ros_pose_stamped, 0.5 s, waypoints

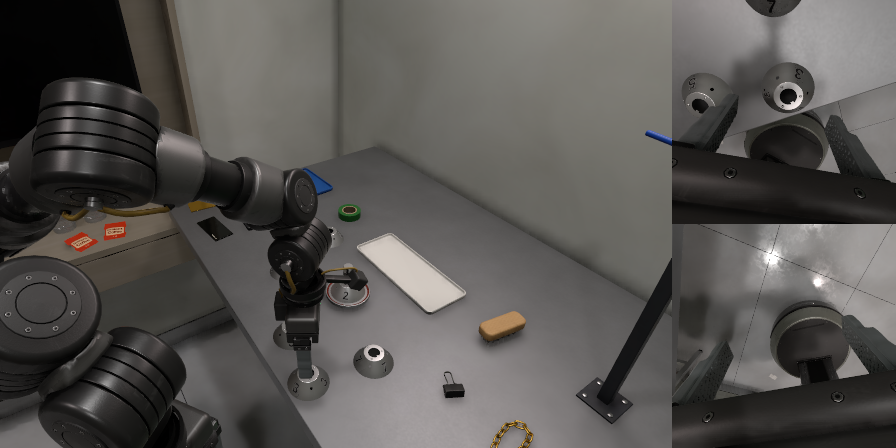R 523 66 185, 0 0 -100, 0 -100 0, 110. L 502 386 87, 1 0 -100, 39 -92 0, 88. Camera 745 -49 674, -33 76 -56, 92 40 0
right_pose: {position: {x: 0.5228, y: 0.0662, z: 0.1849}, orientation: {x: -1.000, y: 0.000, z: 0.000, w: 0.000}}
right_gripper: {position: 0.1100}
left_pose: {position: {x: 0.5019, y: 0.3861, z: 0.0868}, orientation: {x: -0.980, y: -0.199, z: -0.003, w: 0.001}}
left_gripper: {position: 0.0877}

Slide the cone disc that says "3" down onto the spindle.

right_pose: {position: {x: 0.5235, y: 0.0676, z: 0.1843}, orientation: {x: -1.000, y: 0.000, z: 0.000, w: 0.000}}
left_pose: {position: {x: 0.5035, y: 0.3805, z: 0.0368}, orientation: {x: -0.980, y: -0.201, z: 0.000, w: -0.001}}
